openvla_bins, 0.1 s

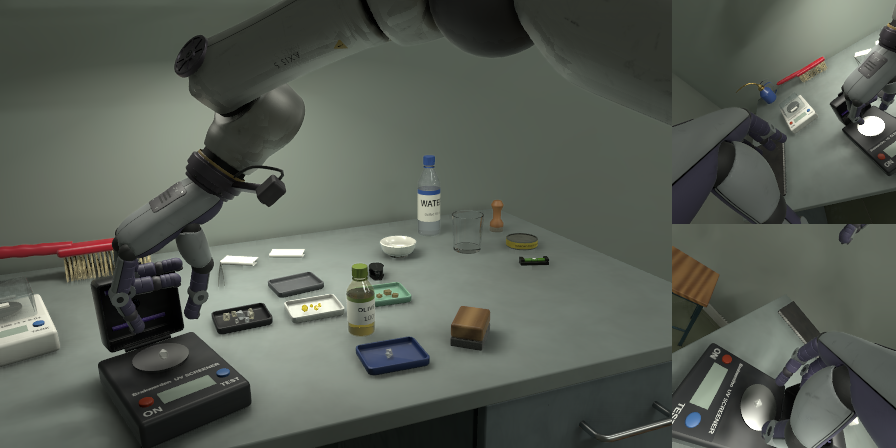R -192 98 639, -6 91 40, -91 12 -41, 21, tips 17 21 137, 25 81 138, 5 36 98, -11 31 88. L -293 2 399, 4 96 29, 55 22 -80, 106, tips 17 12 136, 28 -115 137, 6 -116 138, -18 -116 134. Camera 359, -4 -96 -29

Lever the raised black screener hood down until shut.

128 117 131 122 139 131 95 127 126 128 128 130 128 128 128 128 128 128 128 128 128 128 128 128 128 255 128 128 128 128 128 128 128 128 128 128 128 128
